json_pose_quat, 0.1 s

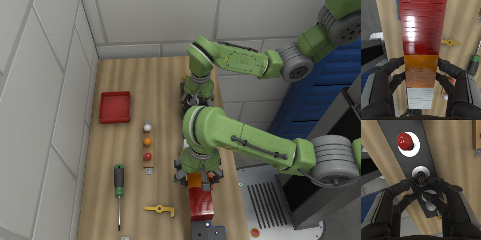R 416 -192 73, 0 0 -100, 91 -41 0, 20, tips 18 -17 147, 18 18 147, -18 11 145, -18 -11 145. L 475 91 141, 0 0 -100, 100 -8 0, 52, tips 18 34 146, 18 -34 146, -18 -34 146, -18 34 146. Base. Camera 582 393 881, -10 -55 -83, -99 16 2
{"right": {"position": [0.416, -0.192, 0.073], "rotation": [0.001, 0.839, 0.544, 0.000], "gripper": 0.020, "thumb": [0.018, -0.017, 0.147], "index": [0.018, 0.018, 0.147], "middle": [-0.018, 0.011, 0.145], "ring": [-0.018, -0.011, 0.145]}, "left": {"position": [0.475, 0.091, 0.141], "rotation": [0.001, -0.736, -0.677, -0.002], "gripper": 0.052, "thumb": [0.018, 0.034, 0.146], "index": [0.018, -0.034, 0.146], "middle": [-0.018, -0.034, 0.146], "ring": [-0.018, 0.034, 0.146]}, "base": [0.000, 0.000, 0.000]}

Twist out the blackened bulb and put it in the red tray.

{"right": {"position": [0.416, -0.192, 0.072], "gripper": 0.003, "thumb": [0.018, -0.002, 0.139], "index": [0.018, -0.007, 0.134], "middle": [-0.018, -0.004, 0.136], "ring": [-0.018, 0.004, 0.136]}, "left": {"position": [0.475, 0.091, 0.142], "rotation": [0.001, -0.736, -0.677, -0.003], "gripper": 0.037, "thumb": [0.018, 0.012, 0.140], "index": [0.018, -0.004, 0.136], "middle": [-0.018, -0.002, 0.136], "ring": [-0.018, 0.004, 0.136]}}
